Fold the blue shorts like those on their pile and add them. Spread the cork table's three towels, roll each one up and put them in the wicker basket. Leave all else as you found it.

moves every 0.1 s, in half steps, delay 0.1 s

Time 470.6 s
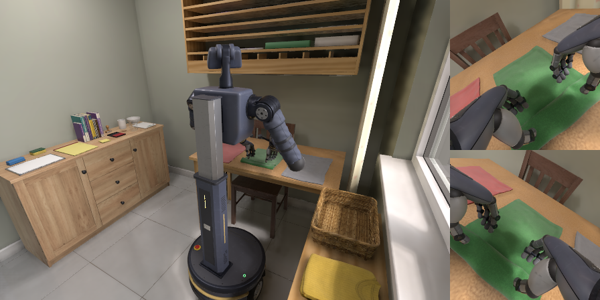C523 R573679619474597498534511593040t515519625i521574625m504575626r487575621l472577609e591637517 L545679635511597477436489424041t515481624i521426625m504425625r488425622l472423610e447618650

R480496465523500487500t500508499i500497500m500498500e489500434 L480496467523500487500
R476498457527500483500t500502500i500499500m500499500 L476498457527500485500t500498500i500501500m500499500l500504500
R476502459527500483500t500505499i500497500m500498500r500499500 L478502459527500483500t500495499i500503499m500501500
R480514467527500485500t500499500m500497500 L480514467527500485500t500499500i500501500m500502500e478524465
R487524477523500487500t500503500m500498500 L485524477523500487500t500497500i500502500m500502500e484522469
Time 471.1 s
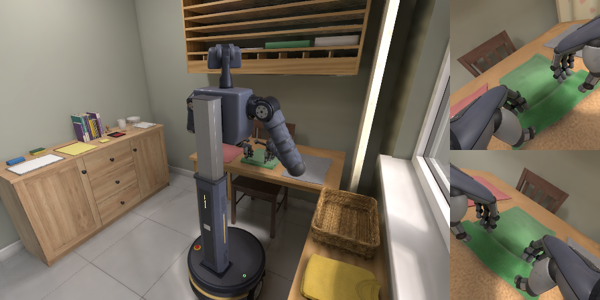C523 R569679611486598516534490593033t515524624i521572625m504573626r487570621l472573609e587638502 L541679628521598495436510424034t515477624i521429625m504427625r488429622l472427610e441623643

R493526486519500489500t500498500i501500500 L493526486519500489500t500494499i500504500m500502500e491520472
R498524494514500493500t500499500i501500500m500499500 L498524494514500491500t500501500i501500500e495516480
R498520498510500496500i500499500 L500518498510500494500i500499500
R498514500i499500500 L500514500
R500506500502500498500 L500506500502500498500m500499500
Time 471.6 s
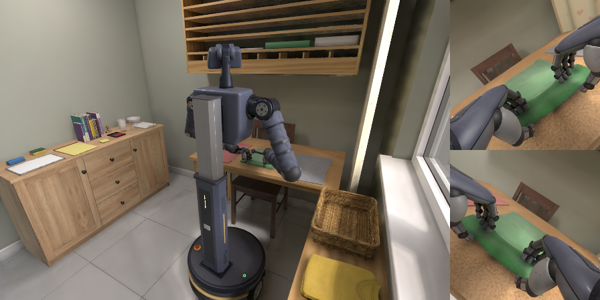C523 R567685608494595532532472590031t515524624i522570625m504570625r487570621l472573609e578638492 L539685625530595511438529427029t515474624i521431625m504431625r488429622l472428610e438628637

hold
hold
hold
R502500504508500496500t500504500i500495500m500495500r500495500l500495500 L500500504508500496500t500496500i500504500m500504500r500505500l500505500
R504502506514500493500 L502502508514500493500
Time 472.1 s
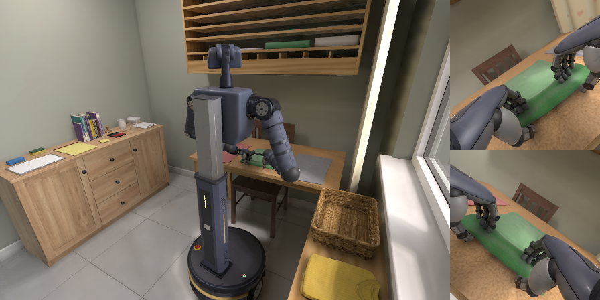C523 R567685609495594533532470590031t515524624i521570625m504570625r487570621l472573609e577638492 L539685625532594513438531428031t515476624i521431625m504430625r488429622l472428610e438628636

R504502504516500491500i500495500m500495500r500495500l500495500 L500502506516500491500i500504500m500504500r500505500l500505500
R504500504514500491500t500503500i500495500m500495500r500495500l500495500 L500500504512500493500t500497500i500505500m500504500r500505500l500506500
R506496506498500502500t500503500i500495500m500495500r500495500l500495500 L502498506498500502500t500497500m500504500r500505500l500506500
R506496508481500511500t500504500i500495500m500495500r500495500l500495500 L504496510481498511500i500505500m500504500r500505500l500506500
R508494510473500515500t500504500i500495500m500494500r500495500l500495500 L507494512473500515500t500497500i500505500m500504500r500505500l500506500
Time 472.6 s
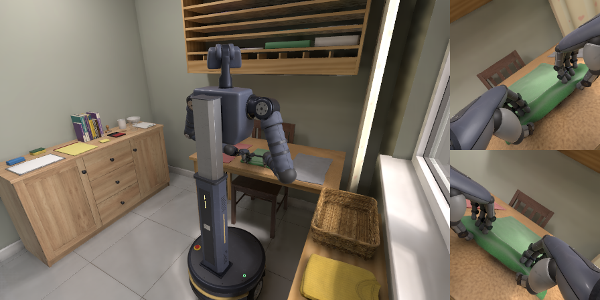C523 R569685610498592539531464588017t515529624i521561625m504561626r487561621l472564609e572639490 L540685627534592518439536430018t515470624i521438625m504437625r488438622l472438610e437629635

R506494510471500517500t499504500i500495500m500494500r500495500l500495500 L506494510471500515500t500497500i500505500m500504500r500505500l500506500e512476533
R504496506471500515500t499504500i500495500m500494500r500495500l501495500 L502494508473500515500t500496500i500505500m500504500r500505500l500506499
R504496506471500515500t500504500i500494500m500494499r500495500l501495500 L502496508473500517500t500496500i500505500m500504500r500505500l500506499
R504496504471500517500t500504500i500494500m500494499r500495500l500495500 L502496506471500517500t500496500i500505500m500505500r500506500l500506500
R504498504475500515500t500505500i500494499m500494499r500495500l500495500 L502496506473500515500t500496500i500506500m500505500r500506500l501505500
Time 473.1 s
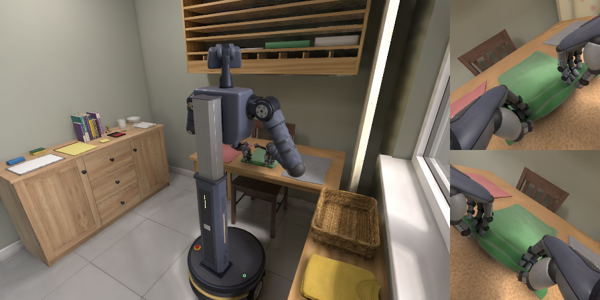C523 R570684611484598513534493594004t515535624i521554626m504553626r487554622l473556609e587637502 L541684628520598493436507424007t516466624i521445626m504443625r488445622l472447609e441624642

R502500502484500509500t500506500i500493498m500494500r500494500l500495500 L502498502484500509500t499495500i500506499m500505500r500506499
Rt500508499l500495500 Lt499494500i500506498m500505500r500505499
Rm500497498 Lt500493499m500506499
Rt501513496i499492497m500495497 L498500500500500500500t500497499m500506500
Rt501517494i499489496m501494496 Lt500492498i499504499m500502499
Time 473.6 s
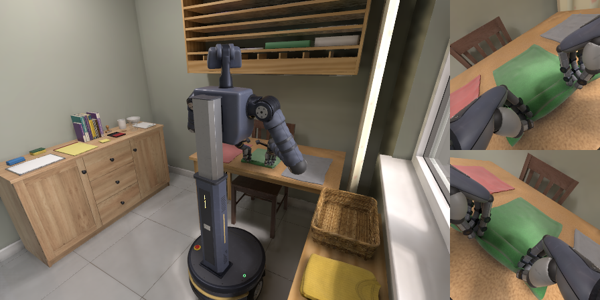C523 R570684611478598504534504594001t515535626i521552626m504550627r487548622l472549609e590637508 L541684628514598483436496423002t515465626i521448626m504448626r488452621l473451609e443621645

Rm501494497 Lt500487496i499506498m500502498
L500500500t501482495i499508497m501503497
hold
hold
R500498500498500502500 L500498500498500500500
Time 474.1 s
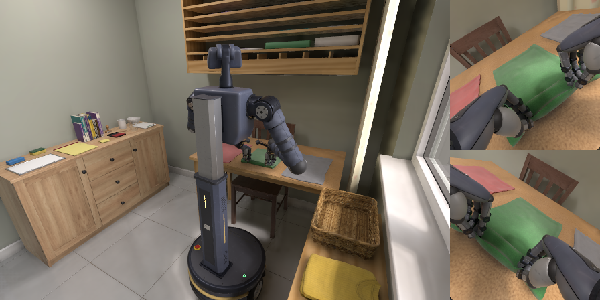C523 R570684611478598504535504594000t515535625i521551626m504550626r487547622l472549609e590637508 L540684628514598483436496423001t515464625i521448626m504448626r488453621l473451609e442621645

R500492502492500504500 L500492502492500504500
R502484504486500507500 L502484504486500509500
R504478508482500509500 L504478508483500511500
R509474512481500511500 L507474514481500511500
R511474517479500513500e525488555 L511476517479500513500e521472529
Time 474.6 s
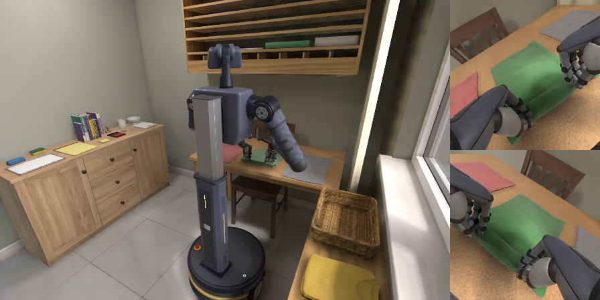C523 R570680612472596494534516593000t515535625i521550626m504549626r487547622l472549609e593636512 L541680629508596472437484424001t515464626i521448626m504448626r488453621l473451609e444619648

R513478521477500515500 L513478521477500513500e525470529
R515482525475498515500 L515480525477500513500
R515484529475498513500 L515484529477500513500
R518492531477500513500 L518492531475500515500
R520500533477500513500 L518500533477500513500
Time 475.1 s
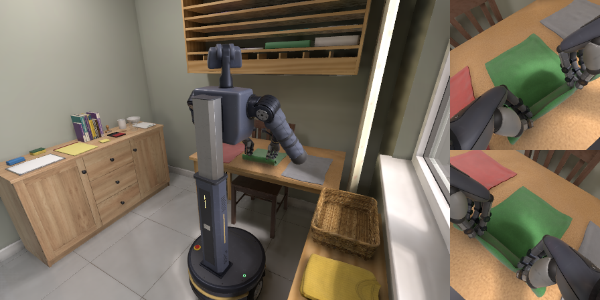C523 R573675618460588473530540586000t515535625i521550626m504549626r487547622l472549609e597633529 L544675635497588452440460430001t515464626i521448626m504448626r488453621l473451609e451612654

R520508533479500513500 L520508531479500513500
R520512531481500511500 L518514531481500511500
R515518525484500507500 L515516527484500509500
R511520521490500504500 L511520521490500504500
R507512512 L507514512496500502500
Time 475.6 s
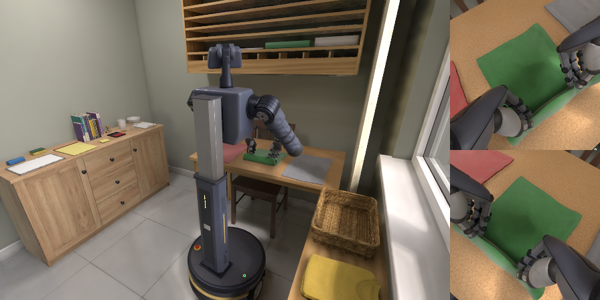C523 R578678625452577458525558577000t515535625i521550625m504549626r487547622l472549609e597629545 L549678642488577437445442440001t515464626i521449626m504448626r488453621l473451609e460611656

hold
hold
hold
hold
R504508506504500498500 L502506506504500498500
